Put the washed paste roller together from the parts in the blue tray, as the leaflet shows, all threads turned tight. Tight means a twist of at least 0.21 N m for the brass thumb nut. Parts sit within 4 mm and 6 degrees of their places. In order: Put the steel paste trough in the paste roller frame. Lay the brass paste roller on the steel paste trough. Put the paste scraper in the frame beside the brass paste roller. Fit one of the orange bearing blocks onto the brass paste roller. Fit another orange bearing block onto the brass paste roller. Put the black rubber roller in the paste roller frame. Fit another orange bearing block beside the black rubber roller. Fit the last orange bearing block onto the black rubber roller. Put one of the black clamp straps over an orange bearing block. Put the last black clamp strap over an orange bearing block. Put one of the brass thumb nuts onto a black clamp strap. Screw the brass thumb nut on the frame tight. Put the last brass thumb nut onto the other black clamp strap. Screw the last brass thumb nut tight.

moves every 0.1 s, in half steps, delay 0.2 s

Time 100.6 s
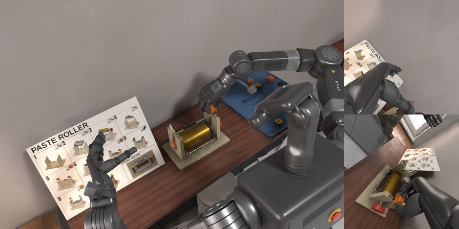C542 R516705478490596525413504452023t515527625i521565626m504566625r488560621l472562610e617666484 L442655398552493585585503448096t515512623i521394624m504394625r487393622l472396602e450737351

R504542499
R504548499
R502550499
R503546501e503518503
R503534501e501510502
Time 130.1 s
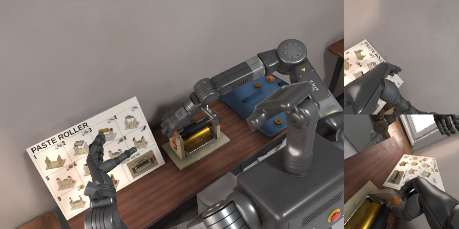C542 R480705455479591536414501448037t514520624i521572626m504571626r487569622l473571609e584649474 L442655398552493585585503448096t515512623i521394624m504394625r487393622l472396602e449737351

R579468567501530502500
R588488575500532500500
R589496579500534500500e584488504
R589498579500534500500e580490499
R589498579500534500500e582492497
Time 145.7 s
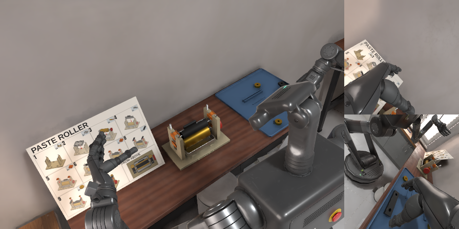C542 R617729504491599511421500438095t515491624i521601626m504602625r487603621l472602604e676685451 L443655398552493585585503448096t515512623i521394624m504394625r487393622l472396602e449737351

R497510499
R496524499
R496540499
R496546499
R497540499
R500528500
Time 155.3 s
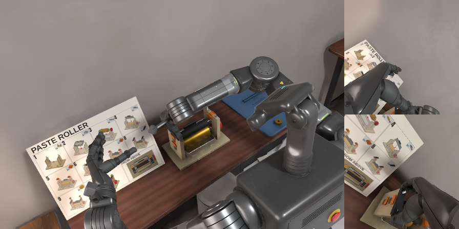C542 R478708455514599508447501585084t515498625i521596626m504596625r488591621l473591608e557656462 L442655398552493585585503448096t515512623i521394624m504394625r487393622l472396602e449737351

Ri500501500r500508500l499506497
R504490501t500498500i500502500
R504478499r500504500
R515464507501498502500t500506500i500495500m500494500r500492500l500493503
R537458521500490500500t500512500i500489500m500489500r500488500l500488503
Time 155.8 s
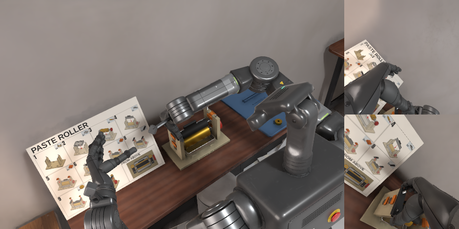C542 R478708455514599508447501585090t515495624i521599626m504600625r488600622l473596607e557656462 L442655398552493585585503448096t515512623i521394624m504394625r487393622l472396602e449737351

R565460541498482501500m500488500r500488500l500487502
R588474556496476499500t500510500i500491500m500488500r500488500l499490500e603492563
R602486566494472500500t500510500i500490500m500488500r500488500e621502567
R606490566496470499500t500510500i500490500m500488500r500488500l499494499e632510561
R606490566496470499500t500510500i500490500m500489500r500495500l500496500e633518551
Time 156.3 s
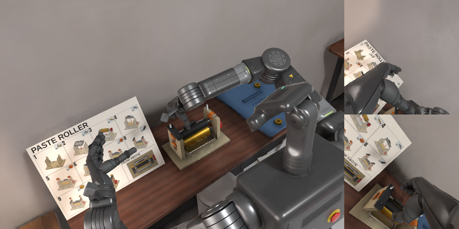C542 R490700463513599508437501578062t515508625i521586626m504584625r488583622l473579610e577653473 L442655398552493585585503448096t515512623i521394624m504394625r487393622l472396602e449737351

R606490566496470499500t500509500i500495500m500495500r500495500l500496500
R604490567496470499500t500503500i500494500m500497500r500496500
R604490567496470499500t500503500r500497500l500499500
R608492570496470499500t501503499i500495499m500498499e625534507
R609494569496468499500t500502500i500499500m500499500e622536497
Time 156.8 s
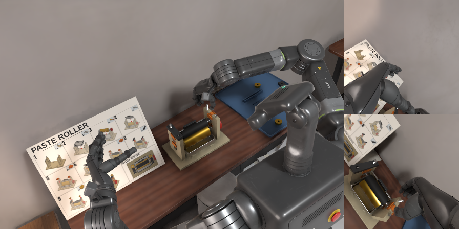C542 R515698480511599508420504559038t515520625i521574626m504572625r488572622l472574609e609660483 L442655398552493585585503448096t515512623i521394624m504394625r487393622l472396602e449737351

R609498568496468499500e615538489
R607504568496470499500e605542484
R605512569496470499500e594542479
R604520567496470499500e583542477
R602528566496470499500e575538473
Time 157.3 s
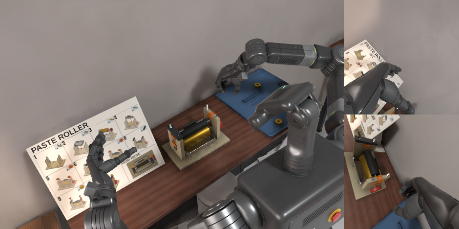C542 R540698496509599507407506537034t515522625i521572626m504571625r488572622l472574609e636669481 L442655398552493585585503448096t515512623i521394624m504394625r487393622l472396602e449737351

R601536564496470499500
R599540565497470499500
R599548563497472499500
R597548563497472499500
R597548563496472499500
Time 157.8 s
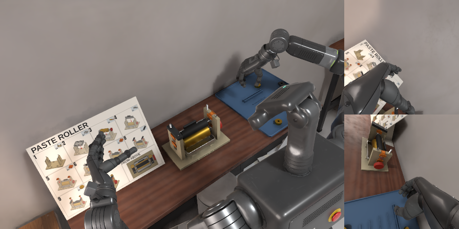C542 R564706512508600505401507513034t515522625i521572626m504571625r488572622l472574609e651678475 L442655398552493585585503448096t515512623i521394624m504394625r487393622l472396602e449737351

R597548563496472499500
R597548563497472499500e502514499
R597548563497470499500e494508502
R596548561497470499500
R591544559497472499500
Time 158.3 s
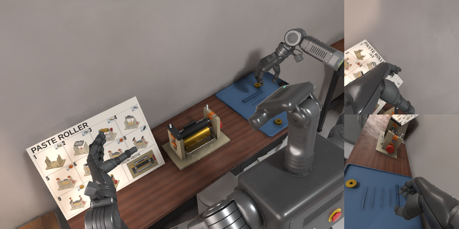C542 R587718528507600503401507490034t515522625i521572626m504571625r488572622l472574609e654683473 L442655398552493585585503448096t515512623i521394624m504394625r487393622l472396602e450737351

R585542555497474499500
R572534547497478499500
R549524531499486498500
R528512518501492497500
hold
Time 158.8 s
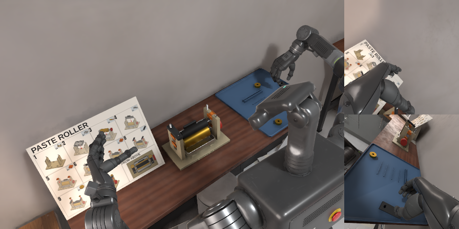C542 R607728541506600502405506469034t515522625i521572626m504571625r488572622l472574609e645685479 L442655398552494585585503448096t515512623i521394624m504394625r487393622l472396602e449737351

hold
hold
R501498497500500500500
R502500499
R499508498
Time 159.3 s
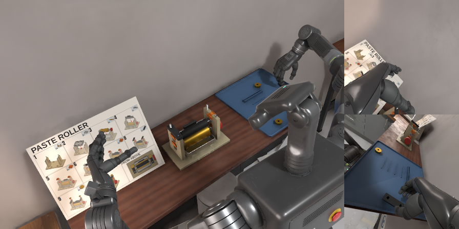C542 R610730543507600502406507467034t515522625i521572626m504571625r488572622l472574609e643685479 L442655398552494585585503448096t515512623i521394624m504394625r487393622l472396602e449737351

R497520497
R497536497
R499546496
R499540498
R499528498
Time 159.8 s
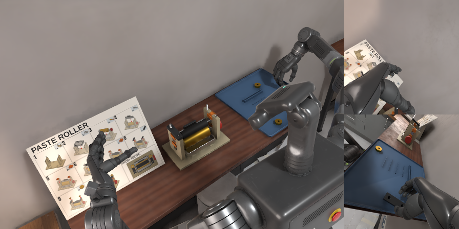C542 R609735543507600502406507467034t515522625i521572626m504571625r488572622l472574609e643688479 L442655398552494585585503448096t515512623i521394624m504394625r487393622l472396602e449737351

R499512498500500500500
hold
hold
Rt500506500i500494500m500495500r500495500l500495500
hold
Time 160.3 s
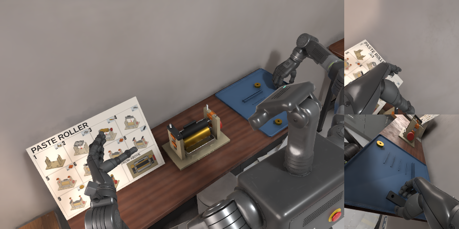C542 R609740543506600502406507467034t515522625i521571626m504571625r488572622l472574609e643690479 L442655398552494585585503448096t515512623i521394624m504394625r487393622l472396602e449737351

Rt500506500i500493500m500495500r500495500l500495500
Rt500506500i500492500m500495500r500495500l500495500
Rt500505500i500492499m500495500r500495500l500495500
Rt500500499i500491499m500499500r500495500l500494500
Rt500506498i500495498m500499499r500493500l500494500
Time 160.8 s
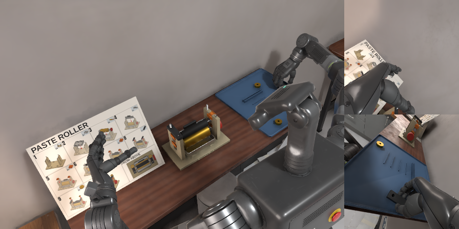C542 R609740542506600502406507467021t515528625i521565627m504564626r488564622l472565609e643690479 L442655398552493585585503448096t515512623i521394624m504394625r487393622l472396602e449737351

Rt501512497i500494498m500499499r500499500
Rt501514497m500498499r500499499
R502500499t501513497r500498499
Rt501511497r500498499
hold
hold
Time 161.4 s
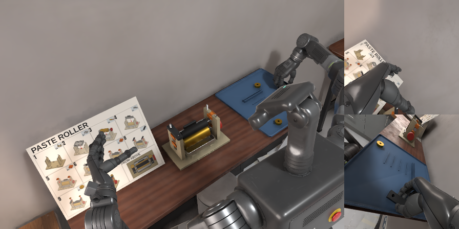C542 R609740543507600502406507467020t515529625i521564626m504564625r487562622l473560609e643690479 L442655398552493585585503448096t515512623i521394624m504394625r487393622l472396602e449737351

R502488499
R499476498
R491458493e508478497
R479448482500498500500
R451446464500496500500
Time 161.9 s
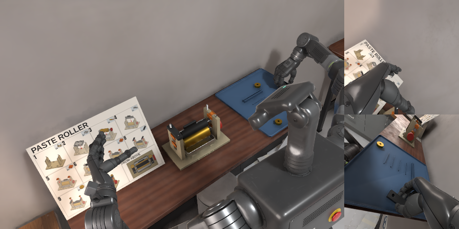C542 R609738543507600502406507467020t516529625i521564626m504564625r487562622l473560609e643689479 L442655398552494585585503448096t515512623i521394624m504394625r487393622l472396602e449737351

R426454448500494500500
R410460437500492500500
R404462432500492500500t499510497r501499500e511490494
R404460432500492500500e500488500
R406460432500492500500e491486505
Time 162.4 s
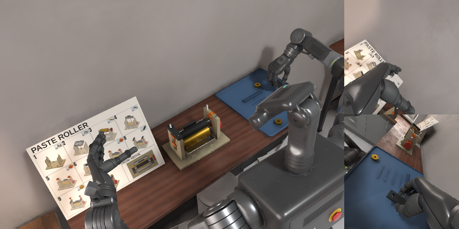C542 R597728534507600502407507463020t516529625i521564626m504564625r487562622l473560609e648685477 L442655398552494585585503448096t515512623i521394624m504394625r487393622l472396602e450737351

R404462432498492501500e479488512
R404462432498492501500e473486514
R405462434498492501500
R406462433500492500500
R406462433500492500500
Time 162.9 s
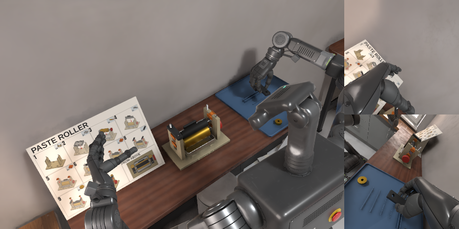C542 R571718516508600503410508456020t515529624i521564626m504564625r488563622l473560609e643682479 L442655398552493585585503448096t515512623i521394624m504394625r487393622l472396602e449737351

R406462433500492500500
R406462433500492500500e443476518
R406464433500492500500e440470515
R406462432500492500500
R408462433498492501500
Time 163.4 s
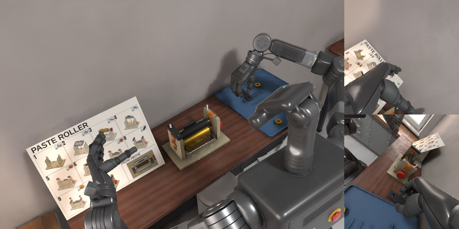C542 R549709500508600503414509451020t515529624i521564626m504564625r488563622l473560609e630677484 L442655398552493585585503448096t515512623i521394624m504394625r487393622l472396602e450737351

R406462433498492501500
R407462435500494500500
R415464439500494500500e418470502
R425470444500494500500e431474497
R450484460t500510498m500497499r500497499e448484497
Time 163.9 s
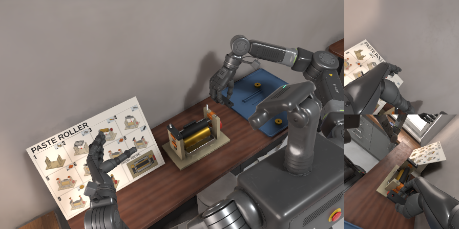C542 R526701484509600503417509445020t515529624i521564626m504564625r488563622l473560609e611671486 L442655398552493585585503448096t515512623i521394624m504394625r487393622l472396602e450737351

R472498476501498502500e474498499
R491506493e487500500
R499504498
hold
hold
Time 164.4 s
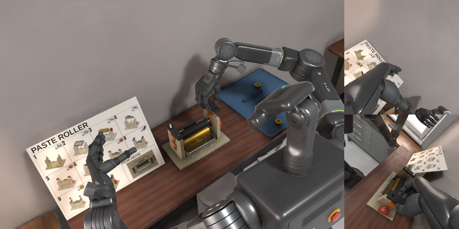C542 R516699477509600503418509443020t515529625i521564626m504564625r488562622l473560609e604669485 L442655398552493585585503448096t515512623i521394624m504394625r487393622l472396602e449737351

R504498499499500503500
R504500501498500505500
R505502502496500508500
R505504502494502508500
R504508501
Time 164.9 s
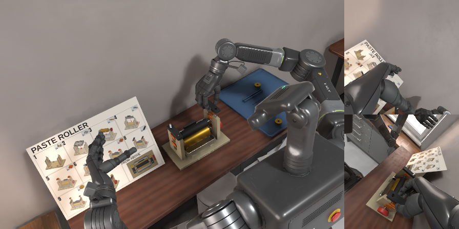C542 R516699477506600502418506443020t515529625i521564626m504564625r488562622l473560609e605670486 L442655398552493585585503448096t515512623i521394624m504394625r487393622l472396602e449737351

R504512499
R504512499
R504508499
R504504499
hold
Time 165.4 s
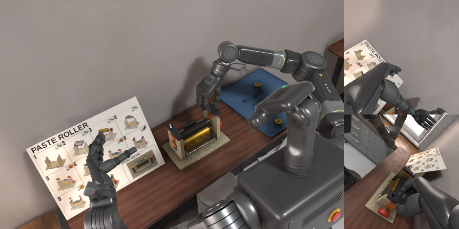C542 R516702478504600500417503444020t515529625i521564626m504564625r488562622l473560609e607673486 L442655398552493585585503448096t515512623i521394624m504394625r487393622l472396602e449737351

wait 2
R502502499500498500500
R500508500498496501500
R500516500
R502522499
R504520499
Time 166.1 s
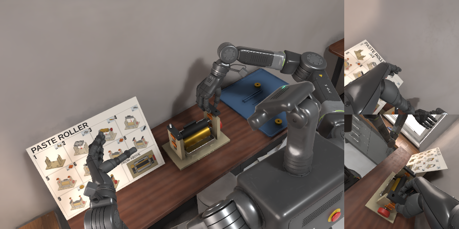C542 R516704478504600500418503442020t515529625i521564626m504564625r488562622l473560609e606674486 L442655398552493585585503448096t515512623i521394624m504394625r487393622l472396602e449737351

R504514499
hold
hold
hold
Rt500507498i500495499m500498499
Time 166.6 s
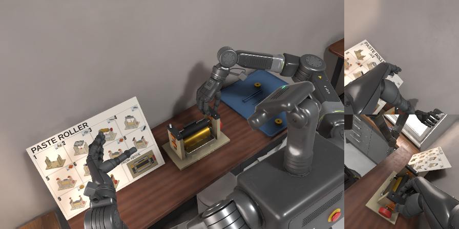C542 R516707478503600500418502442020t515529625i521564626m504563625r488562622l473560609e607676486 L442655398552493585585503448096t515512623i521394624m504394625r487393622l472396602e449737351

Rt500502500i500498500m500499500r500499500
Rt500499500i500501500m500501500r500501500l500501500
Rt500499500i500501500m500502500r500502500l500502500
Rt500498500i500502500m500502500r500502500l500503500
Rt500498500i500503500m500503500r500503500l500503500
Rt500495500i500507499m500505500r500507500l500507500
Rt500497500i500505499m500504500l500509500
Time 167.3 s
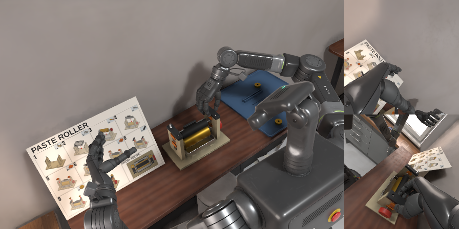C542 R516708478504600499418503442025t515526625i521566626m504565625r488564622l473562609e607676486 L442655398552493585585503448096t515512623i521394624m504394625r487393622l472396602e449737351

Ri500502499l500508500
Rt500501500
R504496499
R504484499
R508470499t500498499i500502500m500502500r500502500l500502500
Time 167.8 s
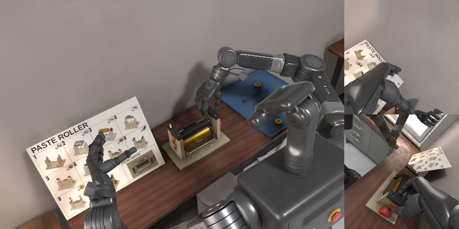C542 R516708478503600499418503442032t515523625i521570625m504570625r488571622l473572609e607676486 L442655398552493585585503448096t515512623i521394624m504394625r487393622l472396602e449737351

R528456501500496500500t500494499i500505500m500506500r500505500l500506500
R557452505500490500500m500505500e539482497
R590460508501482502500e566490496
R615478512501478502500e583504494
R625506513498476501500e592520491
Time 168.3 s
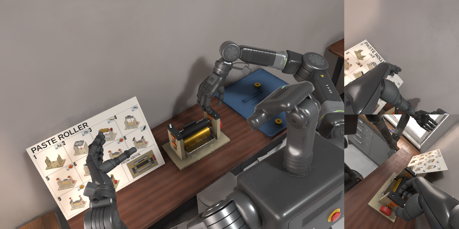C542 R522700478503600500421502439041t515519624i521575625m504575625r488575622l473578610e613673486 L442655398552493585585503448096t515512623i521394624m504394625r487393622l472396602e449737351

R624528513498476501500
R618548511498476501500
R612558511500476500500
R610568510500478500500
R608568511500478500500e578528468
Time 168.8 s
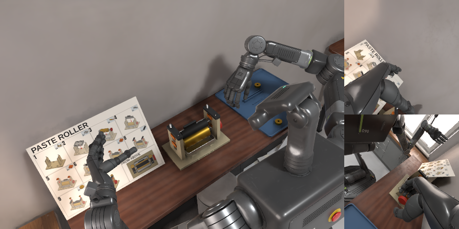C542 R551704482502600500434501425042t515518624i521575625m504575625r488576622l473578609e635680482 L442655398552493585585503448096t515512623i521394624m504394625r487393622l472396602e449737351

R608570511498478501500e580524461
R605566509498478501500
R598564508498480501500
R590560508500482500500
R566542506500488500500
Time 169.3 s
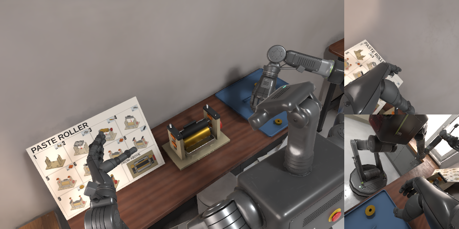C542 R574719484500600500447500415042t515518624i521575625m504575625r488576622l473578609e651686475 L442655398552493585585503448096t515512623i521394624m504394625r487393622l472396602e450737351

R544526504500492500500
R522512501
hold
hold
hold
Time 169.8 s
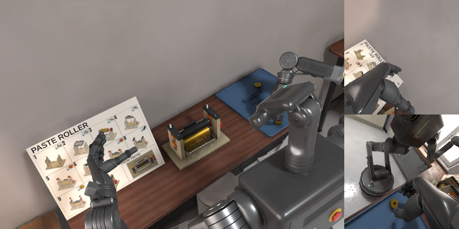C542 R589729486500600500456499410042t515518624i521575625m504575625r488576622l473578609e660688469 L442655398552493585585503448096t515512623i521394624m504394625r487393622l472396602e450737351

hold
hold
R496500501
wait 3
R499508498
R499522498502498499500
